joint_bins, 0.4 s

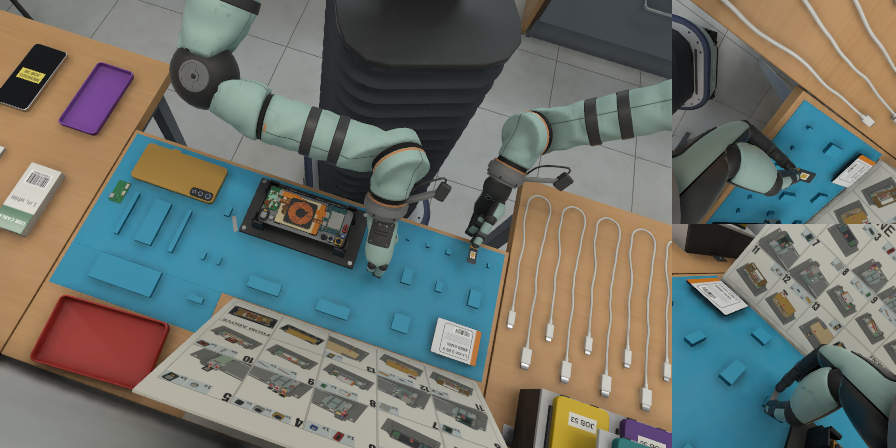R joints 42 33 -67 101 40 -100 130, 454 -103 26, 4 10 -99, 93 -38 0, 6, tips 12 26 104, 13 53 105, 5 38 52. L joints 69 38 -117 108 -1 -60 -43, 431 65 41, 86 -51 -6, 9 4 99, 0, tips 14 -34 104, 14 -44 105, 5 -38 52. Torso joints 306. Base. Camera 647 -244 724, -36 10 -93, 7 99 8

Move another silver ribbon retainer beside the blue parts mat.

127 135 124 132 117 148 133 0 128 128 128 128 128 128 128 128 128 128 128 128 129 128 128 128 0 128 128 128 128 128 128 128 128 128 127 128 128 128
